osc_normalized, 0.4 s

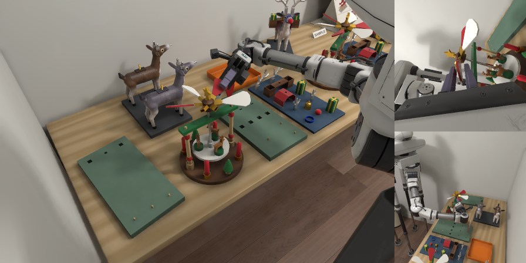R 671 97 219, -70 72 -2, 36 33 -88, 20. Base. Camera 43 370 679, 71 -22 -67, -33 -94 -4

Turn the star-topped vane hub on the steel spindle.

[0.015, -0.012, 0.003, 0.000, 0.000, 0.000, 0.63, 0.000, 0.000, 0.000]
